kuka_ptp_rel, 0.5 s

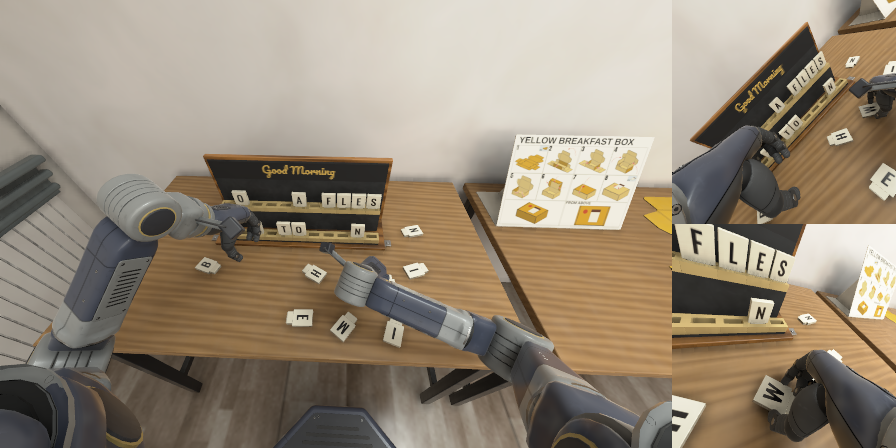R joints 22 43 -86 98 4 -99 111, 475 -49 814, 16 18 -97, 75 -66 -1, 23, tips 16 20 123, 16 72 124, 6 44 71, -10 40 63, -21 39 57. L joints 58 55 -55 122 53 -101 23, 433 217 1003, -1 -2 -100, -97 24 1, 42, tips 15 -18 124, 23 -76 125, 6 -75 125, -10 -40 67, -21 -39 59. Torso joints 556. Base. Camera 113 5 1418, 69 3 -72, 4 -100 0

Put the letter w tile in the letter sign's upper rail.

R: PTP_REL {A1 0.02, A2 -0.05, A3 -0.07, A4 -0.11, A5 -0.05, A6 0.13, A7 0.03}
R: GRIP(7.6)
R: SET_thumb({thumb_x 1.2, thumb_y 3.6, thumb_z 0.3})
R: SET_index({index_x 0.6, index_y -3.5, index_z -0.1})
R: SET_middle({middle_x 0.1, middle_y 0.1, middle_z -4.9})
R: SET_ring({ring_x 0.2, ring_y 0.2, ring_z -3.8})
R: SET_little({little_x -0.6, little_y 0.1, little_z -2.9})
L: PTP_REL {A1 -5.32, A2 3.09, A3 -2.15, A4 -6.47, A5 1.60, A6 -0.72, A7 23.12}
L: GRIP(42.1)
